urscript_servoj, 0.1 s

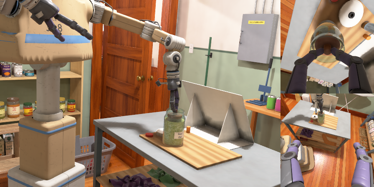R joints 55 73 -23 127 -69 27 166, 353 -233 498, 27 75 -60, 96 -26 10, 126, tips 0 -74 146, 0 74 147. L joints 71 40 -86 74 -71 -17 39, 463 349 181, 15 2 -99, -15 99 0, 14, tips 0 16 145, 0 -15 146. Torso joints 741. Base. Camera 982 -933 530, -48 86 -20, 87 50 7
servoj([0.9609, 1.2683, -0.4007, 2.2084, -1.2061, 0.4632, 2.8919]) # right
rq_move(0) # right
set_thumb([0.000, -0.074, 0.146]) # right
set_index([0.000, 0.074, 0.147]) # right
servoj([1.2418, 0.7048, -1.4955, 1.2957, -1.2385, -0.2989, 0.6783]) # left
rq_move(227) # left
set_thumb([0.000, 0.016, 0.145]) # left
set_index([0.000, -0.015, 0.146]) # left
set_torso([0.741])
set_base([0.000, 0.000, 0.0000])

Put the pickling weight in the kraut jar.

servoj([1.2362, 0.7050, -1.4964, 1.2952, -1.2301, -0.3030, 0.6759]) # left
rq_move(255) # left
set_thumb([0.000, 0.003, 0.140]) # left
set_index([0.000, 0.006, 0.136]) # left
set_base([0.000, 0.000, -0.0005])
